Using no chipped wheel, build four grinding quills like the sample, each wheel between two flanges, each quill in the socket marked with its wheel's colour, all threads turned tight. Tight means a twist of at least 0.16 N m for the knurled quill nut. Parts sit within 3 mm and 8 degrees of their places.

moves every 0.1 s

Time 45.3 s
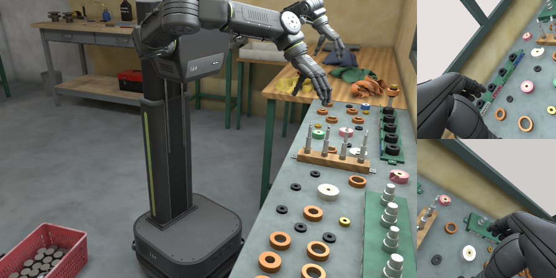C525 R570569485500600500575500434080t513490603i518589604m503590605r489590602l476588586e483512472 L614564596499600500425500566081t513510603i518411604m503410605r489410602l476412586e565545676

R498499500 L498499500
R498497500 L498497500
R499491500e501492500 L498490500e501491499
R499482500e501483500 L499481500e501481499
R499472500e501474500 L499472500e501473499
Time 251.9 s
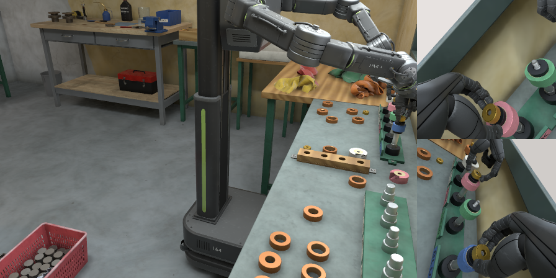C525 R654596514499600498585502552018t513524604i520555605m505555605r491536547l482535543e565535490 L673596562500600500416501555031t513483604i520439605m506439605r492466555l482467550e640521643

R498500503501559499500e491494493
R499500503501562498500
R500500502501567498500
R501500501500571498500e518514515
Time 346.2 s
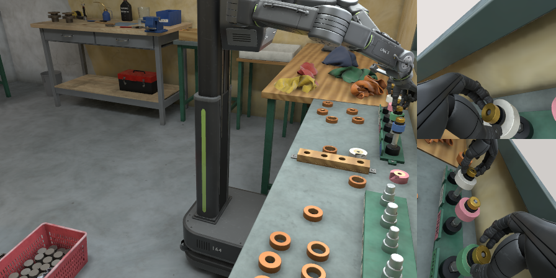C525 R664596538498600498582502557032t513517605i520562606m505561605r492534555l482533550e581524501 L682597584500600499403499476031t512482604i520439605m505439605r492465553l482467547e640523649

R498499498501439499500 L498499501501441500500r500500502l500500501
R497499501502444499500 L499498501501447500500l500500501e489486439
R497499503503461499500 L498498500501464500500l500500501
L499497500l500500501
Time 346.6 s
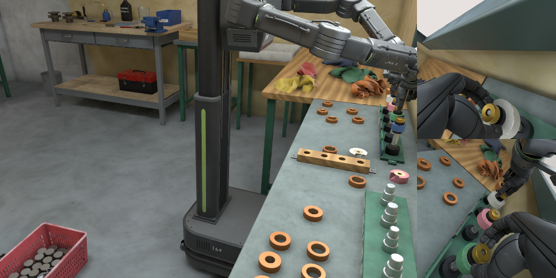C525 R663596538499600500541500591032t513517605i520562606m505561605r492534555l482533550e584535508 L683597584500600500427500432031t512482605i520439605m505438606r492465554l482467549e638518632

Lr500501501
Ll501500501
hold
hold
Rt500505500i500493500m500496501 Lt500494500i500504501m500506500
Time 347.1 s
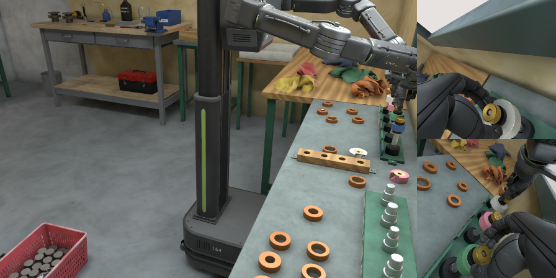C525 R663596538499600500537500593032t513517605i520562606m505561605r492534555l482533550e585536510 L683596584500600500429500429031t512482605i520439605m505438606r492466555l482467550e638517629

R500500501500501499500
Rt500505500m500495500 L499500501500501500500i500505500m500506500
R499500501499503499500t500504499i500496499 L499500501500503500500t501496499m500503499
R499500501499515500500t501513497i499492498m500494498r500500499l500501499 L499500501500516500500t501487497i499507498m500506498r500500498l500500499
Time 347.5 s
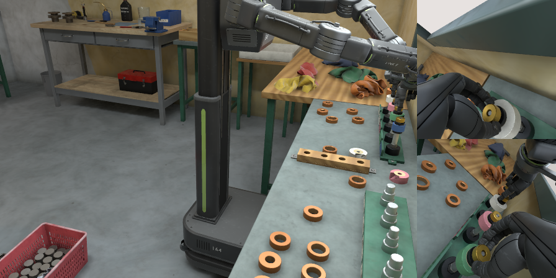C525 R664597538500600500538500592022t513522605i520555606m505557605r492534555l482533550e585536509 L683597584500600500429500430022t512478605i520443606m505444606r492466555l482467550e638517630

R499499500499528500500t501517495i499491497m500493497r500500497l501500498 L499499501500530500500t502479493i499510497m500509496l500500498
R499499500500543500500m500493497 L499499501500545500500r500500497
R498499501500552500500t502515496l501500498e485473476 L498499501499555500500t501483494l501500498
R498499502501556499500i499492498m500493498r500500498l501500498 L498499501499560500500t501486496m500507498r500500498l501500498e507501554
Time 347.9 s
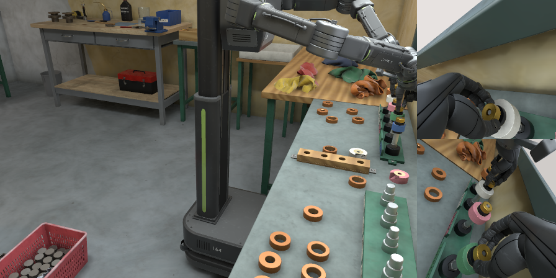C525 R664597538499600498570502571018t512524604i520554605m505555605r492534553l483533548e580532502 L683597585500600500407500463018t513475604i520444605m505445605r492466553l482467548e639514638

R497499502502556499500t503516496i498491498r500500498e498470491 L498498501499562500500t500487496i499508498m500506498r500500498
R497499503502556499500i498492498r500500498l500500498 L499498501499564500500t500488497m500505498r500500498l500500498e502507554
R498499502502560499500t503513496i498493498m500494498r500500498l500500498 L499498501499566499500t500490497i499506498r500500498l500500498
R500499501501563498500t503510497i499494498m500495498r500500498 L498499501499566499500t500491498i499506499m500504499r500500498e498505539
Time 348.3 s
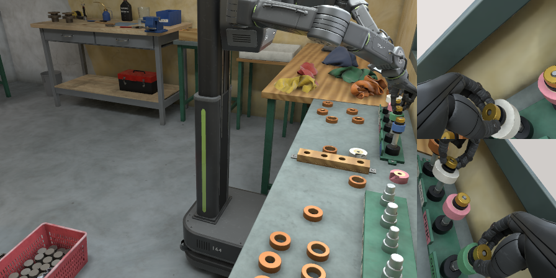C525 R663597538498600499598502518018t511524604i520554606m505556605r492534550l482533545e580524500 L683597585499600501405499531019t513476604i520444605m505445605r492466550l482467545e640515654

R501498500500564497500t503507498i499495499m500497499r500500498l500501498 L498499501499561499500t500492498i499505499m500503499r500499498l500499498e498501523
R500498500499564498500t503505499i499496499m500498499r500501499l500501499 L499499501499555499500e498502514
R500498500499562498500t503507498m500497499 L501498500499549499500t500493498e499515510
R499499500499561499500t503508498i499495499m500496499l500501500e529497541 L501498499499546499500r499499499l500499500
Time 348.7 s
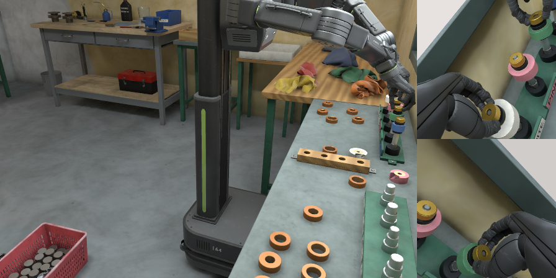C525 R663597538499600501588501452020t512523604i520555606m505556605r492534549l482534544e585526506 L682597585499600502441498581020t513476604i520443606m505445605r492466548l482466544e640515661

R499500501499561500500t503509498r500501499e533488550 L501498500499550499500e495551509
R498499501499561500500t503510497i499494498m500495498l500501499e535481559 L500498501498557500500t500491498
R498499500499563501500t502510498e534484568 L499499502498564501500t500490498m500504499r500499499
R498499500499564501500r499501499e530485579 L498499501497567501500l500500499
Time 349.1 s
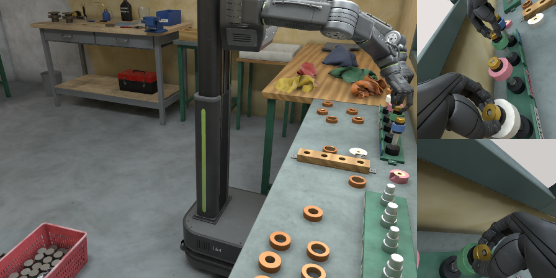C525 R663597538500600500541500409019t513523604i520555605m505555605r492535548l482535543e595521522 L683597585500600503494497600019t513476605i520443606m505445605r491465548l482465544e639530661

R498497501499551500500t502512497i499492498e522491568 L496499499497554501500t499491498
R499496502500532499500t502515496i499492498m499495499 L496499499497534500500t499493498m500503499
Lt499495498i499504499l500500501
Lm500502499r500500501
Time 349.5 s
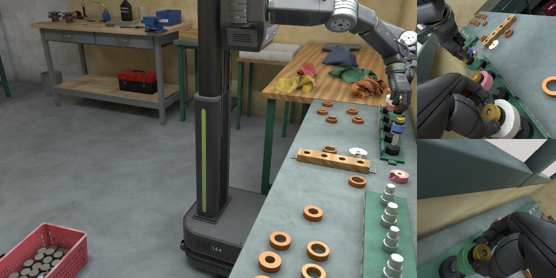C525 R664597538500600500498500400019t513524604i520555605m505555605r491536547l482535543e600518538 L683597585500600500540500592020t513476605i520443606m505445605r492464547l482465543e638535650

Rt502512497 Lr500501502l501501502
Rt502510497i499493498m501495498 Lt500491498i500505499m500503499
Rt502508498i499494499m501496499 Lt500490498i500506499m500504499r500500501
R498498500500499500500t501503499i499498499m500498499 L498498500500499500500t500496499i500502499m500502499r500499499l500499499
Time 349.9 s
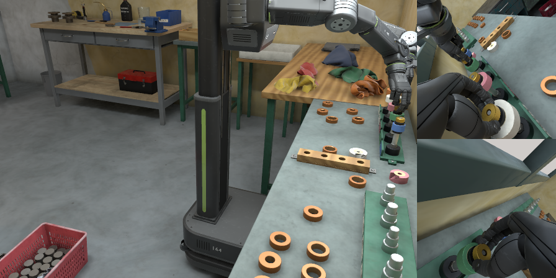C525 R664597538500600500497500400019t513524604i521555606m505556605r491536547l482535543e600518539 L683597585500600500541500591019t513476604i520444606m505445605r492465549l482466545e638535650

R498498500500497500500t500501500i500501500m499500500 L498498500500497500500t500501500i499499500m500499500l500499499
R498499500500486500500t500499500m499501500e497499486 L498498500500487500500t500502500i499498500
R498499500500472500500t500499500i500502500m500502500e493494473 L498498500500474500500t500502500i499498500m500498500e501492526
R498499500500455500500t500498500i500502500m500503500 L498498500501458500500t500503500i500498500m500497500
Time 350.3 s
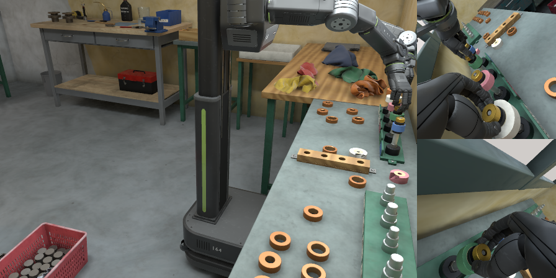C525 R664597538500600500509500400022t513522605i521557606m504557605r491536547l482535543e599517535 L683597585500600500531500595023t512478604i520442606m505443605r492464548l482465544e639534653

R498499500500443500500t500496500i500505500m500505500 L498498500501446500500t500504500i500496500m500496500
R497499500500439500500t500496500m500504500r500499504l500499503e476500442 L497499499500443500500i500497500e501466528
R497499500501440500500m500502500r500499503 L496498498498446499500
R498498499501444499500i499501500m501500500r501497504l501498505e473510448 L495498498498451500500e503461500
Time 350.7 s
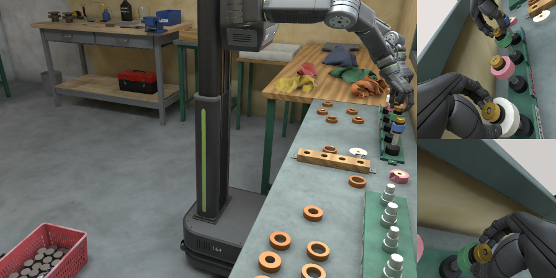C525 R663597539499600500565500424030t513518605i521561606m504562605r491535550l482534545e593514519 L683597585501600503473498596030t512482604i519438606m505440605r492464548l482465544e639524663

R499498499501446499500r500499504l501499503 L495498499498453501500r500500501l500501501
R498499500500447499500r500499504l500500502 L496498499498454501500m500499500l501502503
R498499500500445499500r500501503l500500501 L498498499498451500500r500503504
R498499500500443500500r500500502l500500501e482501477 L500498499498445498500r500502504l500501502e500521494
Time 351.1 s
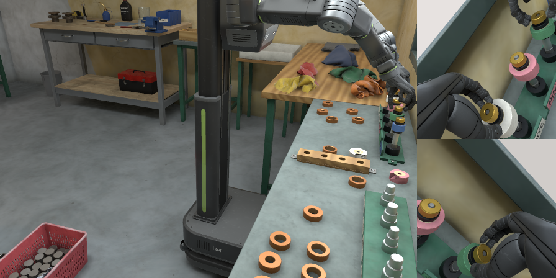C525 R663597538499600499596501473031t513518605i520562606m505561605r491534554l482533548e586515507 L682597585498600502430498571031t512482604i519438606m505439605r492465550l482467546e639517662

R498499499501443500500e488501485 L501498499499439498500l500500501
R499499498501448499500l500500501e488511485 L501497499499435498500l500500501e502520470
R501498498501452498500 L501498500499435498500r500500502l500500501
R502498499501454498500e488545490 L499499500500439499500l500500501e501504453
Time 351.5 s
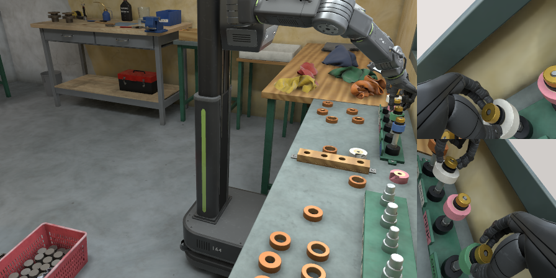C525 R663597538498600499595502531031t513518605i520562606m505561605r492534555l482533549e582517502 L682597585499600500401499513032t512482604i519438606m505438605r492466553l482467547e640523656

R501498499501452499500l501500501e490557497 L499499500501444499500r500500502l500500501e498493447
R499499498501446499500 L498500500501444500500l500500501e495483440
R498500498501438499500 L498499500501440500500r500500501l500500501e491481431
R497500500502446499500 L498498500501449500500r500500501l500500501
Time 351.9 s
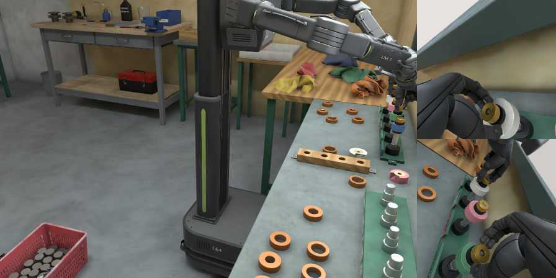C525 R664596537498600498565503576031t513518605i520562606m505561605r492534555l482533550e581532503 L682597585499600499412499453032t512482604i519438606m505438605r492466555l482467549e640520639

R497500503502463499500 L499497500501466500500l501500501e491495460
hold
R498498503
Ll500500501
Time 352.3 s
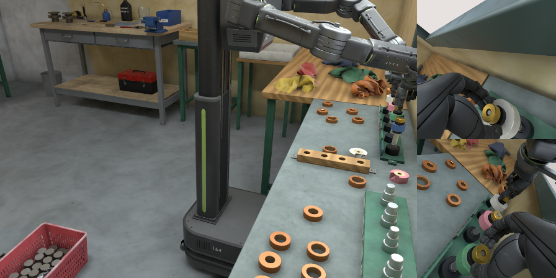C525 R663597538500600500537500593031t513518605i520562606m505561605r492534555l482533550e585536510 L683597584500600500429500430032t512482604i519438606m505438605r492466555l482467549e638518630

L499499501500499500500
hold
Rt500501500i500498500m500499500 Li500501500
Rt500505500i500493500m500495500 Lt500495500i500506500m500505500
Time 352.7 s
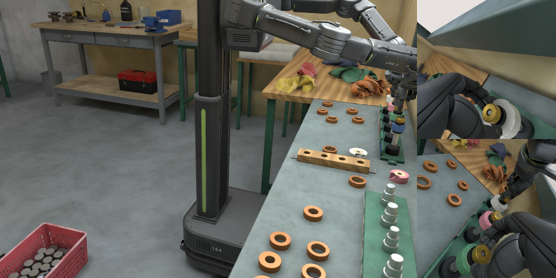C525 R663597538500600500537500593031t513518605i520561606m505561605r492534555l482533550e585536510 L683597584500600500430500429032t512482604i519438606m505438605r492466556l482467550e638518630

hold
R499499501500501499500t500505500m500495500 L499500500500501500500i500506500m500505500
Rt500505499i500496499m500497499 Lt500499500i500502500m500501500
R499500501500509500500t501514496i499492497m500494497r500500498l500500498 L499500500500510500500t501490497i500506498m500504498r500500499l500500499
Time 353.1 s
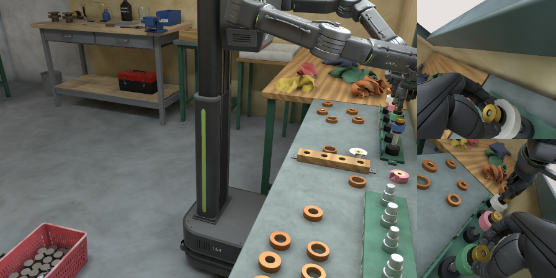C525 R664597538500600500538500593022t513522605i520555606m505556606r492534555l482533550e585536510 L683597584500600500429500429023t512478604i520443606m505443605r492466556l482467550e638518629

R498500500500522500500t501517495i499491497m499493497 L499499500500524500500t503478492i499511496m500509496r500500497l500500498
R498499500500538500500t501515496i499493498r500500497 L499499501500540499500t503473489i498514495m500512495l501500498
R498499500500551499500t502515496i499492498l501500498e483477472 L498499501499554499500t503475490i498515495m500510496l501500498
R498499501501557499500t503516496m500493498r500500498 L498499501499561500500t502475490i498516495m500511496r500500498l501500498
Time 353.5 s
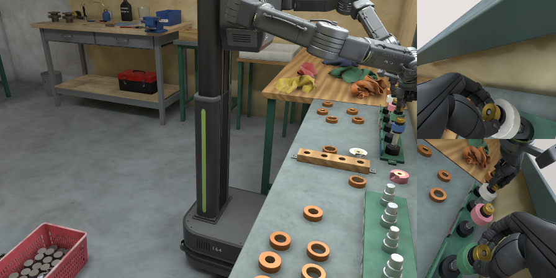C525 R664597538499600498566502575018t512524604i520554605m505555605r492533553l482533548e581533503 L683597584500600500409500458018t513475604i520443605m505446604r492466553l483467548e639515637

R497499502502557499500t503516495i498491498r500500498l501500498e496467488 L498498501500563500500t502477491r500500498e506502555
R497499503502557499500r500500498l500500498 L498498501500564500500t502479493i498514496m500509497r500500498l500500498
R498499503502559499500t503512496i499492498m500494498r500500498 L499498501499566500500t501481494i498512497m500508497r500500498l500500498e501511552
R500499502501562498500t502510497i499493498m500495498r500500498l500500498 L499498502499566500500t501484495i498510497m500506498r500500498
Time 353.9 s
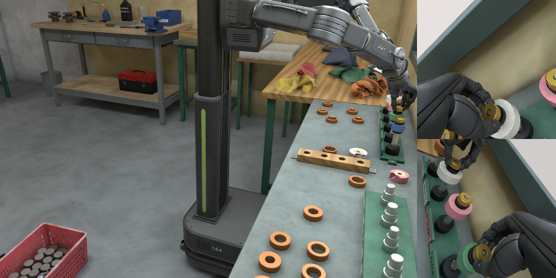C525 R663597538498600499597502523018t512524604i520555606m505555605r492533551l482533546e580524500 L683597584499600501403499526018t513475604i520444605m505446604r492467551l482467546e640515653

R501499501501564498500t502508498i499494498m500496499r500500498 L498499501499562500500t501487496i499508497m500504498r500500498l500500498e498505530
R501498500500564498500t502507498r500501498l500501498 L498499501499557499500t500491497i499507498m500503499r500499498
R500498500500563498500t503508498e524510531 L500498500498551499500t500492498i499506499m500502500l500499499e499511512
R499499500499561499500t503510498e528503538 L501498500498547499500t500490497i499509498m500505499l500499499
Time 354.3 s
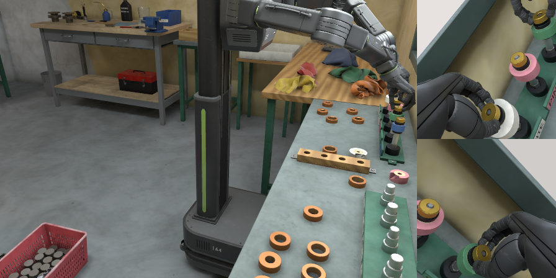C525 R664597538499600501590501457019t512523604i520554605m505555605r492534548l482534544e584526505 L682597585499600502439498579019t513476604i520443605m505445605r492466548l482467544e640515661

R498499501499561500500t503511497r500501499l500501499e532491547 L502498500498548499500t501483494i499512496m500508497r499499499e496547511
R498499501499561500500e535484556 L501498501499555499500t501484495i499511497m500507497l500499499
R498499501499562500500i499494498e534482564 L500499502498562500500
R498500500499564501500i499493498m500495498r499501499e533484577 L498499502498567501500m500506498r500499499
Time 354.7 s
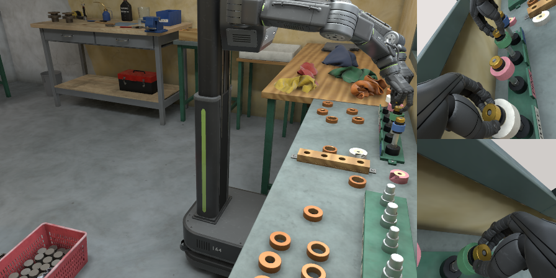C525 R663597538500600501546501411019t512524604i520555605m505555605r492535547l482535543e594522520 L683597585500600503489497599019t513476604i521444605m505446604r491465547l482465543e639529662

R498498500499555501500t503512497e524489571 L496499500497559501500
R499497501499538500500t503514496i498492498m500494498r500501500 L496499499497540500500t501485496
Rt503517495i498490497m500494498r500501500 L496498499t501486496m500506498r500499500
L497498499m500505498
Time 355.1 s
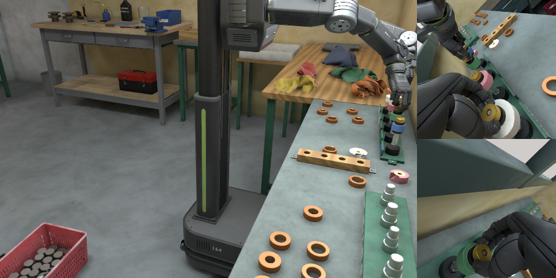C525 R664597538500600500500500400018t513524604i520555605m505555605r492536547l482535543e599519537 L683597585500600500539500592019t513476604i521444605m505446604r492464547l482465543e638534650

Rt503516495 Lt501487496i498509498
R498498501t503515496 Lm500504499
Rt503514496i498491498 Lt500488497i498508498
Rt502507498i499495499m500497499 L498499500500499500500t500494499i499504499m500502500
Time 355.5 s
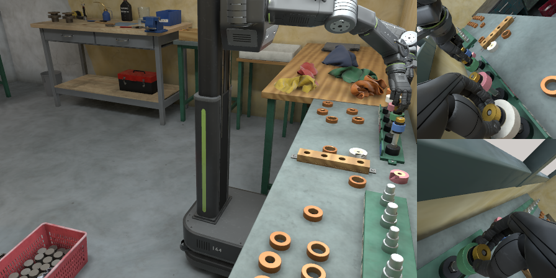C525 R664597538500600500498500400018t513524604i520555605m505555605r491536547l482535543e600519538 L683597585500600500541500591019t513476604i520444606m505445605r492464547l482465543e638534649

R498498500500498500500t500500499i500499500m500499500 Lt501500500i501500500m500501500
R498499500500490500500t500499500i500501500m500501500 L498499500500491500500t500501500i501499500m500499500
R498499500500476500500t500499500i500502500m500502500e494494476 L498499500500478500500t500501500i500499500m500498500
R498499500500460500500t500498500m500502499 L498498501500462500500t500502500i500498500m500497500e501488537
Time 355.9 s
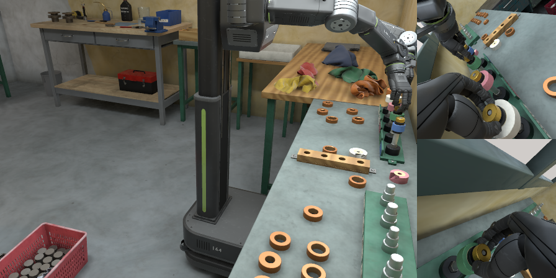C525 R664597538500600499507499400022t513522604i520556606m505557605r491536547l482535543e599518536 L683597585500600500534500594022t513478605i521443606m505444605r492464547l482465543e638534652

R498499500501446500500t500498500i500503500m500503500 L498498500500448500500t500502500i500497500m500497500
R498499500501439500500t500496500i500503500m500504500e477495443 L497498499500443500500t500504500i500496500m500496500
R497498500501440500500t500497500i500504499m500503500r500500501l500500501e473507440 L496498499499445500500
R497498500501443499500r500499504l500499503 L496498498498450500500t500502500e503461503
